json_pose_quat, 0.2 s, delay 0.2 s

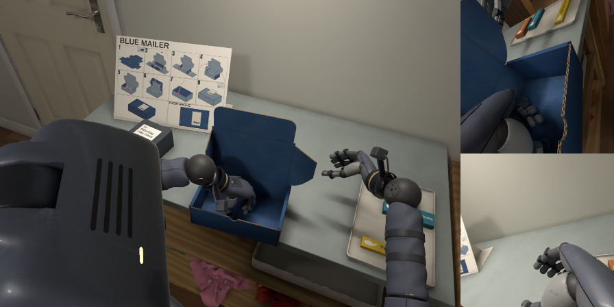R 674 -189 944, 10 84 -54, 99 -12 -1, 52, tips 16 13 124, 21 80 125, 4 81 125, -12 81 122, -27 83 109. L 516 12 817, -1 2 -100, -69 72 2, 26, tips 16 -26 125, 21 -66 125, 4 -68 125, -12 -69 122, -28 -72 109. Base. Camera -27 -184 1601, 67 28 -69, 40 -92 1
{"right": {"position": [0.674, -0.189, 0.944], "rotation": [0.321, -0.658, -0.579, -0.359], "gripper": 0.052, "thumb": [0.016, 0.013, 0.124], "index": [0.021, 0.080, 0.125], "middle": [0.004, 0.081, 0.125], "ring": [-0.012, 0.081, 0.122], "little": [-0.027, 0.083, 0.109]}, "left": {"position": [0.516, 0.012, 0.817], "rotation": [0.003, 0.375, -0.927, -0.012], "gripper": 0.026, "thumb": [0.016, -0.026, 0.125], "index": [0.021, -0.066, 0.125], "middle": [0.004, -0.068, 0.125], "ring": [-0.012, -0.069, 0.122], "little": [-0.028, -0.072, 0.109]}, "base": [0.000, 0.000, 0.000]}

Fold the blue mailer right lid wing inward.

{"right": {"position": [0.623, -0.135, 0.944], "rotation": [0.323, -0.649, -0.588, -0.359], "thumb": [0.016, 0.014, 0.125], "index": [0.021, 0.081, 0.125], "middle": [0.004, 0.080, 0.125]}, "left": {"position": [0.515, 0.015, 0.803], "rotation": [0.008, 0.375, -0.927, -0.021], "gripper": 0.035, "thumb": [0.014, -0.024, 0.125], "index": [0.022, -0.076, 0.127], "middle": [0.004, -0.072, 0.127], "ring": [-0.012, -0.070, 0.122], "little": [-0.028, -0.071, 0.109]}}
